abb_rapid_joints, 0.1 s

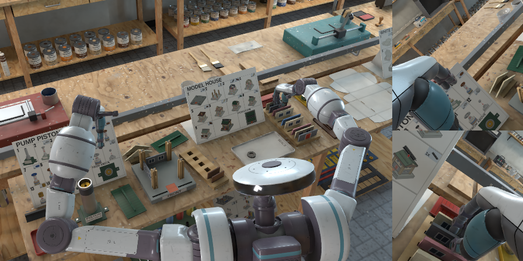R joints 123 40 -91 51 99 -45 -12, 1049 -385 66, 13 4 -99, 94 32 14, 6, tips 21 45 153, 34 71 155, 9 71 154. L joints 101 79 -33 104 80 -91 20, 661 541 304, 0 0 -100, -100 0 0, 119, tips 22 14 152, 30 -130 154, 6 -130 154. Torso joints 336. Camera -663 388 1449, 74 -14 -66, -16 -99 3
T_ROB_R: MoveAbsJ [123.2,40.3,-91.1,50.5,98.8,-44.6,-11.9], vmax, fine, tool0;
T_ROB_R: g_MoveTo 5.9;
T_ROB_R: Set_thumb [21.2,44.8,153.0];
T_ROB_R: Set_index [33.7,70.8,154.9];
T_ROB_R: Set_middle [8.8,71.4,154.5];
T_ROB_L: MoveAbsJ [101.5,78.6,-32.6,103.7,80.3,-91.3,19.6], vmax, fine, tool0;
T_ROB_L: g_MoveTo 119.0;
T_ROB_L: Set_thumb [21.5,13.7,151.9];
T_ROB_L: Set_index [29.9,-129.7,153.6];
T_ROB_L: Set_middle [5.8,-130.2,154.5];
Set_torso [336.0];

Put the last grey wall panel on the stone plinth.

T_ROB_R: MoveAbsJ [123.2,40.3,-91.1,50.4,98.9,-44.6,-12.0], vmax, fine, tool0;
T_ROB_R: g_MoveTo 0.0;
T_ROB_R: Set_thumb [21.2,46.3,153.1];
T_ROB_R: Set_index [33.7,66.0,154.8];
T_ROB_R: Set_middle [8.8,66.4,154.5];
T_ROB_L: MoveAbsJ [101.5,78.5,-32.6,103.6,80.2,-91.3,19.6], vmax, fine, tool0;
